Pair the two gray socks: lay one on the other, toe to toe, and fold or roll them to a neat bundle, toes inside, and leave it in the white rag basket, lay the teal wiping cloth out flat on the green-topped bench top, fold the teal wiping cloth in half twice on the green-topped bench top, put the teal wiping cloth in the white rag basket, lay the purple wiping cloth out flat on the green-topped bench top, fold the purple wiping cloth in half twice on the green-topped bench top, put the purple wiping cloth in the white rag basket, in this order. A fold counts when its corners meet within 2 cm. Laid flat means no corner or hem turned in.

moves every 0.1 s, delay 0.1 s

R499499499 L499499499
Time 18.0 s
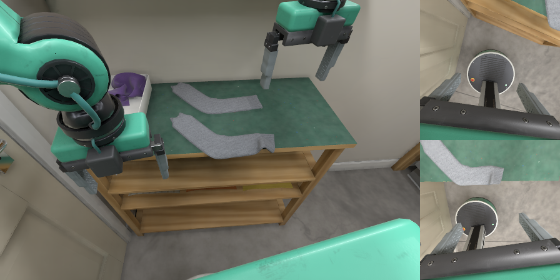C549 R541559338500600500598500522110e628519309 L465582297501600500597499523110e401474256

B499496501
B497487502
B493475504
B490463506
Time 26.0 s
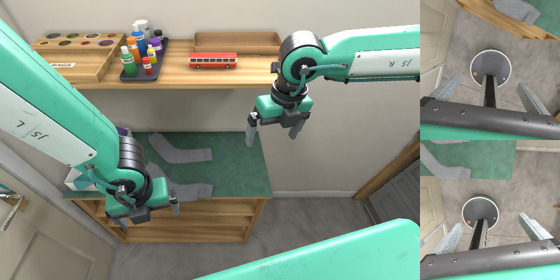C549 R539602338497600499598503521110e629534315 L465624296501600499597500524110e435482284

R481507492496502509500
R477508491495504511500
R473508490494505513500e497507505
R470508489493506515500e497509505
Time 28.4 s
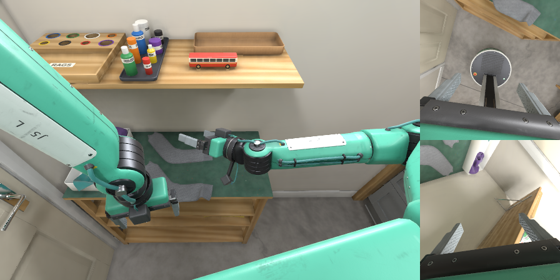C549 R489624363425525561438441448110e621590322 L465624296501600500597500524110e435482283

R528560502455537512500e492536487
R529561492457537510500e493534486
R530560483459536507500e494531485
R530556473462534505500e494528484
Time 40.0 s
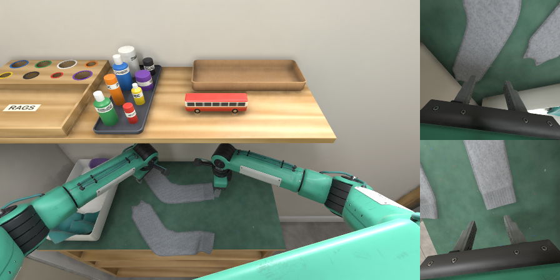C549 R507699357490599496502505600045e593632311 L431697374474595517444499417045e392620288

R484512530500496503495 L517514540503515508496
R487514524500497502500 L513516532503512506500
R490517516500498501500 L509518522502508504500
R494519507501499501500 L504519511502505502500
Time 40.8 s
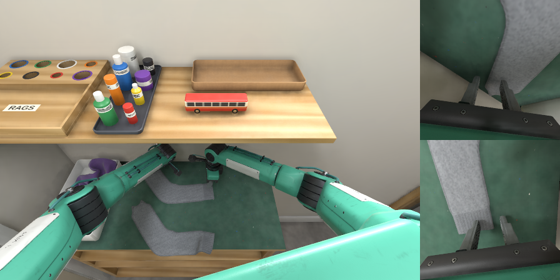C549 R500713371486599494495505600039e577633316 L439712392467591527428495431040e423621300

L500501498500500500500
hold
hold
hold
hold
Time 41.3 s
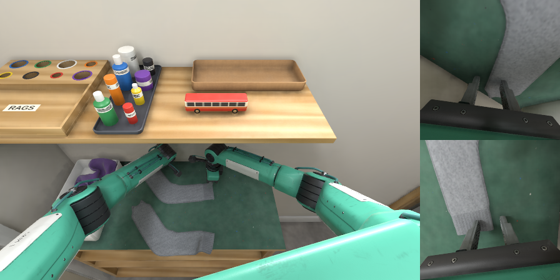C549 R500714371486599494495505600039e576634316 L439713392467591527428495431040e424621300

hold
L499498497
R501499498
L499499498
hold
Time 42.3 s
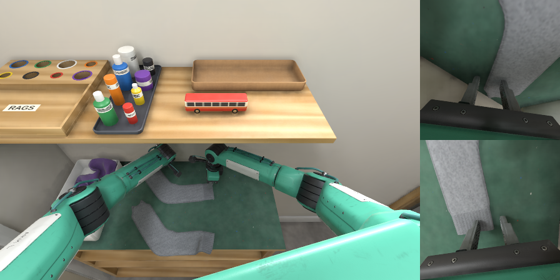C549 R500714370486599494495505600039e576634316 L439714392467591527428495431040e424621300

R499503499 L498502499
R500503499
R500502498 L497501498
R500502495 L495501495
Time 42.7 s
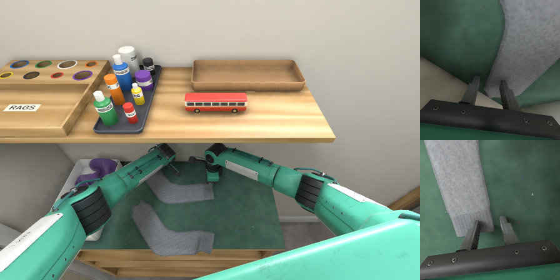C549 R500716371486599494495505600039e575634316 L438714393468591527428495431039e424621301

R500502491500500500487 L493501493500500501486
R500502489 L492501492
R500501489499500500479 L491501491500500501480
R500501491 L493500493500500500500
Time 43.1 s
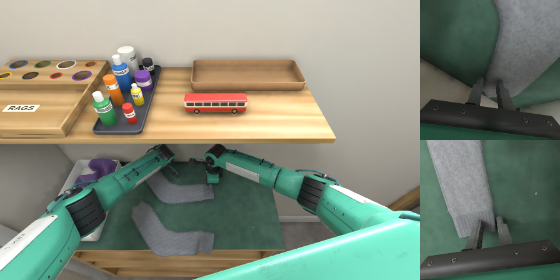C549 R500716368486599495496505600026e577635314 L437714391467590528427495431025e420622299

R500502495500500500494 L496501496499500500494
R500502497500500500494 L496502498499500500494
hold
hold
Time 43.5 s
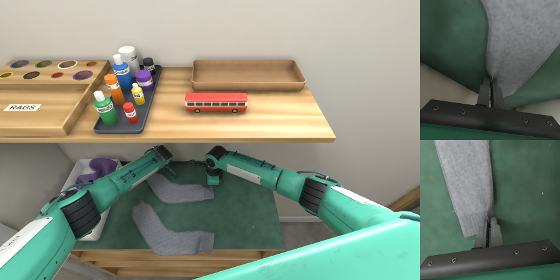C549 R500716367486599494495505600005e578635314 L435714390467590527427494432004e418622298

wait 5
L498501498
hold
L498502499
R501502498
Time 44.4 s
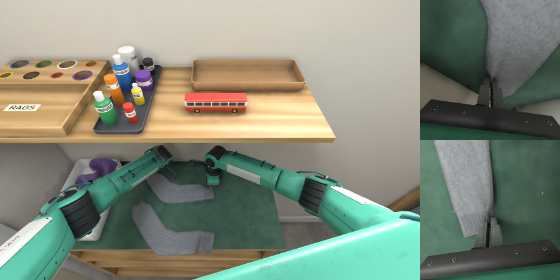C549 R500716367486599494495505600005e578635314 L435714390467590527427495432004e418622298

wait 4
L498501499
hold
hold
hold
L498502499
hold
R500503499
L498501499
hold
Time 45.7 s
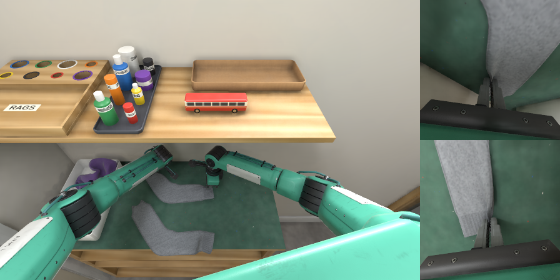C549 R500716367486599494495505600005e578635314 L435714390467591527427494432004e418622299

R501502498 L498502499
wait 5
R500503499
L498501498
hold
R501502499 L498502499
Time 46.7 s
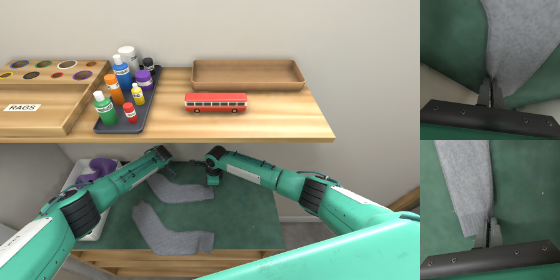C549 R500716367486599494495505600005e577635314 L435714390467590527427494432004e418622298

hold
R501502499500500499495
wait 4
R500503498
hold
R500502499
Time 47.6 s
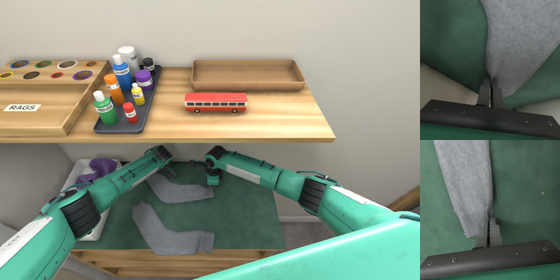C549 R500716367487599494495505600003e577635314 L435714390467590527427494432004e418622298

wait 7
R500495496501502500500 L497495496501497500500
R498486492502504500500 L496486493503494501500
R496472487503507500500 L495472488505491502495
R495460481503510500500 L494461482506488502500
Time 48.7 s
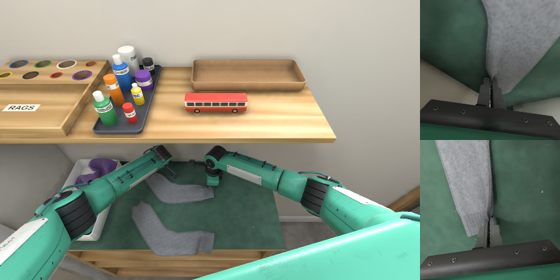C549 R499713364486599496498504600003e580635313 L435711388466590527430495428003e414622297

R493456476505512500500 L493457478508486501500
R491456473507514499500 L492458475509485499500
R489460469509515498500 L489461470510484497500
R488464465511515497500 L488464466511485496500
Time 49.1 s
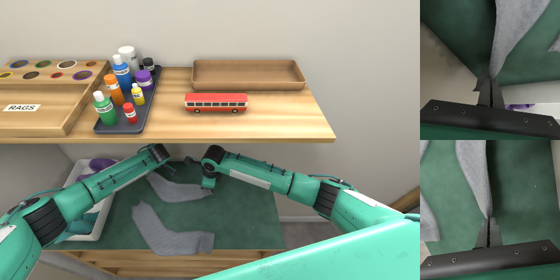C549 R496695355487599506516496599003e587635310 L432694379459586530446504416002e398621292

R489471460509512498500 L489471461508488496500
R491478455505509499500 L492479457504492498500
R494488451499506500500 L495488453498495501500e479499481
R497495449494503502500 L497495450494497502500
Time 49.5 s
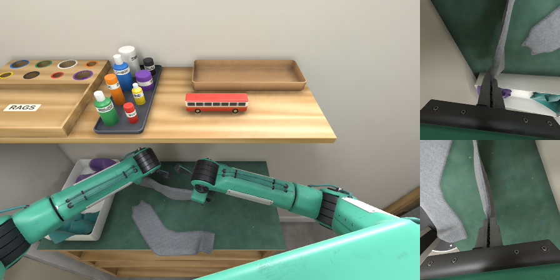C549 R492682338492598521534483593003e586640305 L427681363458584533462517409002e384621281

R499499448492501503500 L499499449492499503500
R499500447491501503500 L499500447491500504500
R498500446491500503500 L499500446490500504500
R498500446491500503500 L499500446490500503500
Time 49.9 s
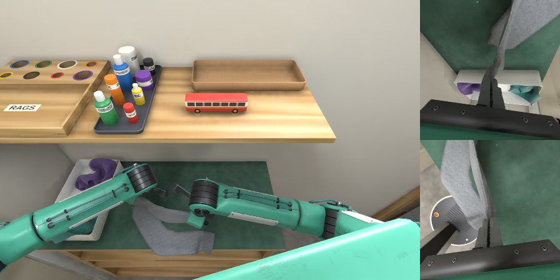C549 R490681316489599511537494593003e586645297 L425679341454585524463506407002e376622273

R498500447491501503500 L499501446490500503500
R499500449491500504500 L500501448490500504500
R501503456490500504500 L501504456490500504500
R503508467489500504500 L503508467489500504500
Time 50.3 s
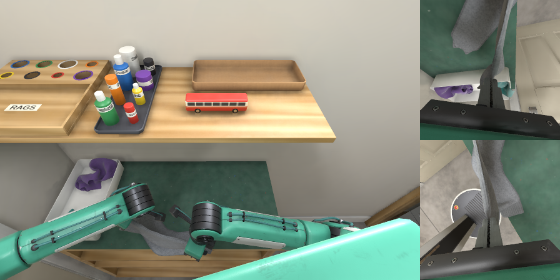C549 R489681293483599498537509592003e588650286 L425680318449585513463491408002e372624265

R506517489488499505500 L506517489487501505500
R510525511487499506500 L511525511486502505500
R513530527487497507500 L514530526486504504500
R515532534488494507500 L514532533487506503500
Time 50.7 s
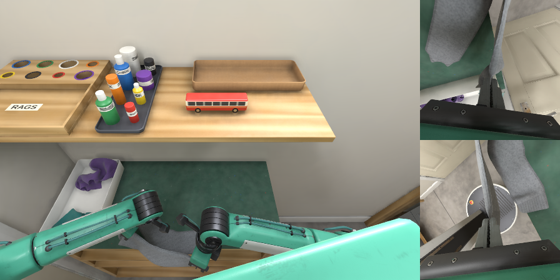C548 R491689288477595480535527589003e594649282 L427687314443582498462472412002e379628269

R514531533489492505500 L514531532489509504500
R512527530490491504500 L512527529491512504500
R511523527491490502500 L511522526493514505500
R510519525491489500500 L510519524494515506500
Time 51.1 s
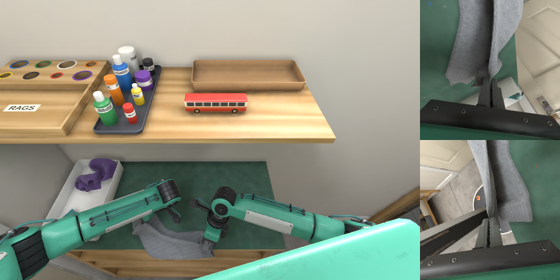C549 R497702301472588460522546586003e597645287 L433701327437577490455454424002e394630280

R508514520493490499500 L508515520495514506500
R506511515495492499500 L506511515497511504500
R503507508497495499500 L504506508498507502500
R501502503498498500522 L501502503499503501523
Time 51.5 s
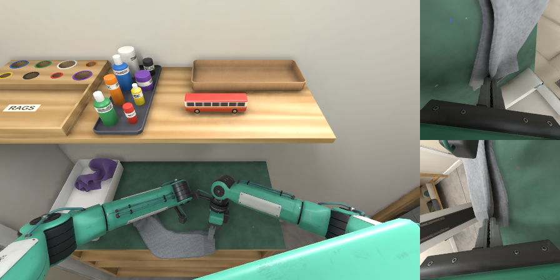C549 R501710310479582447510556582003e591644294 L437708336430571498445444438002e407630287

hold
hold
hold
hold
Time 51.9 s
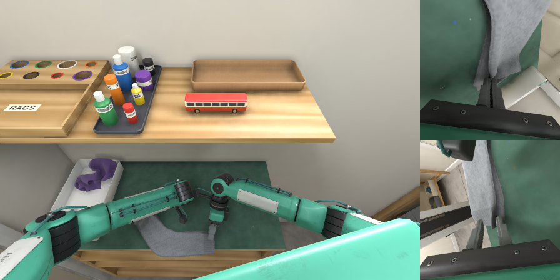C549 R501710312480581445508557582025e590644296 L437709337429570499444443440002e408630288

hold
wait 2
L500499499
R500499499 L501498499
R501497501 L503497499
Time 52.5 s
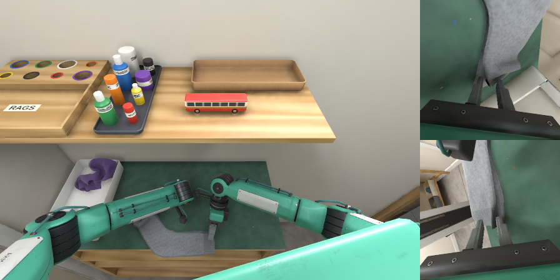C549 R501710312480581445508557582025e590644296 L437709337429570499444443440025e408630288

R503491506501500499500 L509492499501499499500
R506485511502501499505 L513487500502496498505
R510481512505502498500 L511483500505490495500
R513481510507503496510 L506482500507484492505
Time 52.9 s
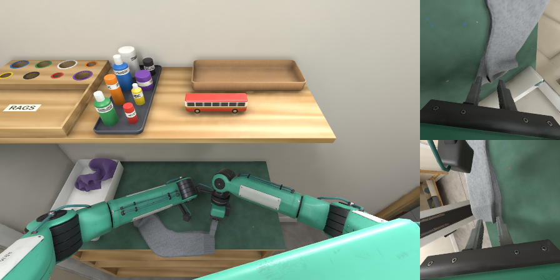C549 R503706315480583447510555583030e592643297 L441705337431572497446446436030e409629289

R513482505510503495500 L496484500509478489500
R514484501512504495506 L489486500511474487506
R514486500512505495500 L486487500512473486500
R514486500512505494505 L487487500512473486506
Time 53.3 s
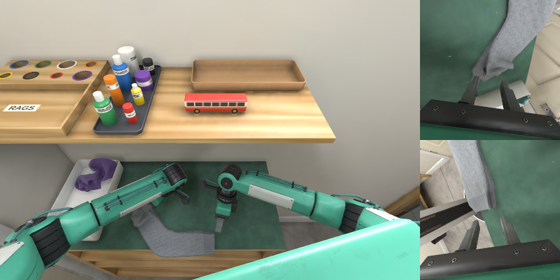C549 R509698318484591462518540590042e600639297 L439698338448584487464465413041e402630285

R514486500512504494500 L487486500512473486500e473501480
R515486500512504494506 L487486500512473486506
R515486500512505494500 L486486501512473486500
R514487500512505495506 L487487500512473486506
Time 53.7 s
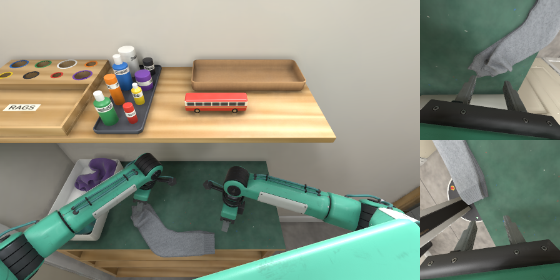C549 R517691318492598483529518594053e608635295 L433691339477597488503489401053e387631272

R514487500511504495500 L488488500511474487500
R513488499510503495500 L489488500510476488500
R510491500508503496500 L491491500508482491500
R506494500505502497500 L494494500505489494500
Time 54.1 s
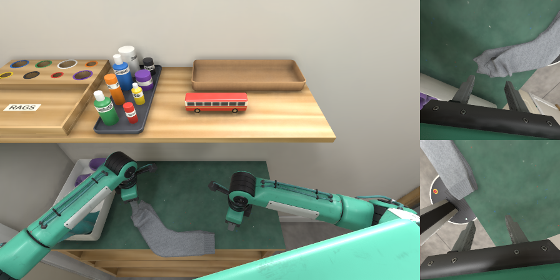C549 R522687319498600497534503594059e612633295 L428686340496600497535499406059e381633263

R503497499 L498497500502495497500
hold
hold
hold
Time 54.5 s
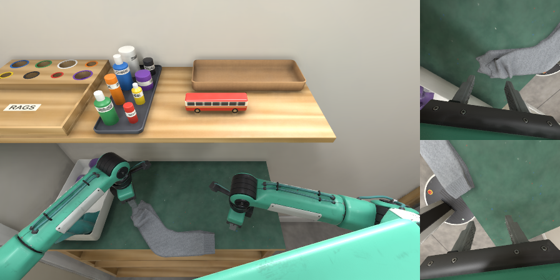C549 R523686319500600500536500593059e613632294 L427686340500600500541500409059e379633260

R500499499 L500499498
hold
L499503498501498500495
L499510497501494500500
L497521494500487500469
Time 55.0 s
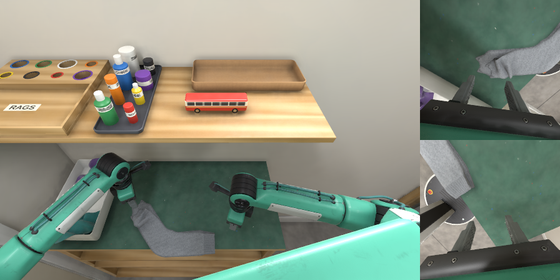C549 R523686319500600500535500593059e613632294 L427686340500600500542500409054e379633259

L495532492500480500500
L495538491500479500475
L496538491500481500500
L498534493501487500500
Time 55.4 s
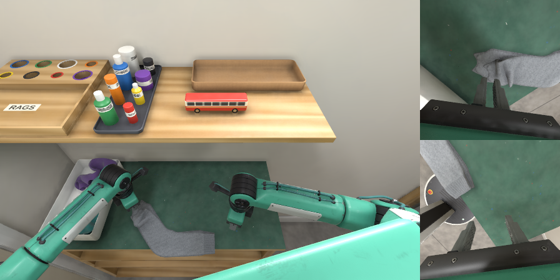C549 R523686319500600500535500593059e613632294 L426699337500600500564500423006e383638254

L500527495501494500500
L501520496
L501513497
L501506498
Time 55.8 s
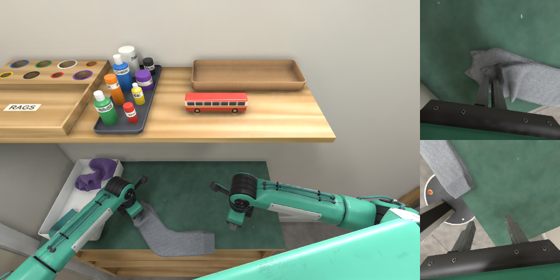C549 R523686319500600500535500593059e613632294 L425712335500600500573500432006e386642251

hold
hold
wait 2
L500501500
L500500502500502500500
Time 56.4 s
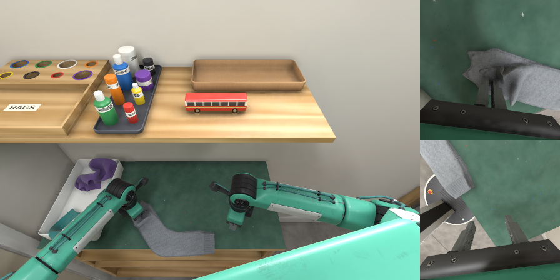C549 R523686319500600500535500593059e613632294 L425714335500600500573500432006e387642251

L499500507500506500500
L498500512500510500500
L497500515500512501500
L496500516500513501500
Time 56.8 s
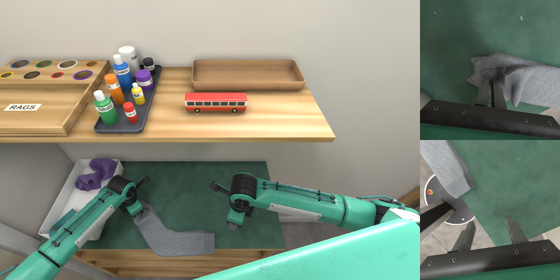C549 R523686319500600500535500593059e613632295 L425714339500600500565500424006e387641254

L496499514501511500500
L498499509501507500500
L499500505500504500500
L500500502500502500500
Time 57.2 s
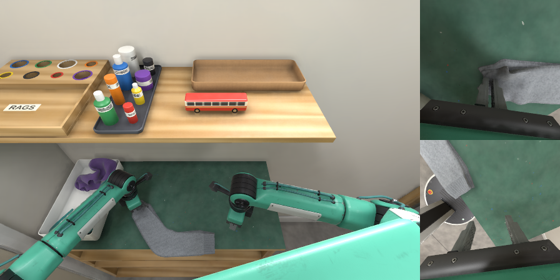C549 R523686319500600500535500594059e613632294 L424714344500600500554500416006e388639259

hold
hold
hold
R507498502500504500504 L500495499
R517497505500508500514 L501491498500498499540
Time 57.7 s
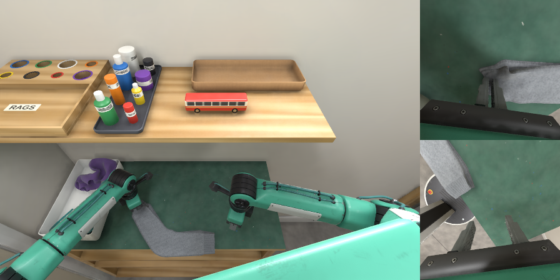C549 R523686319500600500536500593060e613632294 L424713344500600500553500415006e388639260

R530495509500513500500 L503489497498495498540
R539493512500517500507 L505490495497493498540
R539493513501517500500 L505500495497493498530
R533494511500515500500 L504510496498494498500
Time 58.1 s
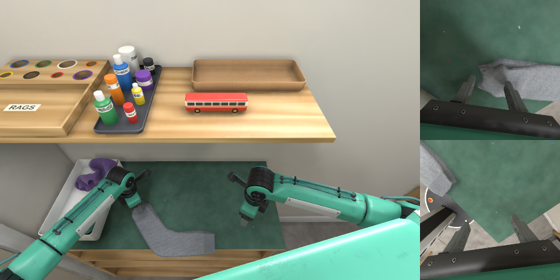C549 R537684323500600500555500583080e622626290 L425710343503600497560496420066e387639260

R521496507500510500500 L502512497
R510498503500505500500 L499509498
L498505499
L499502499
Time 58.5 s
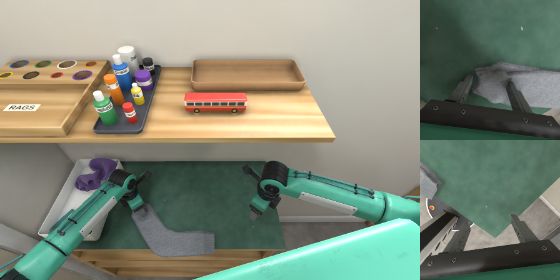C549 R545682326499600500566500576080e629621287 L426714342504600495563494422068e389641260

hold
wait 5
L500503497
L502503495
L504502492499500500487
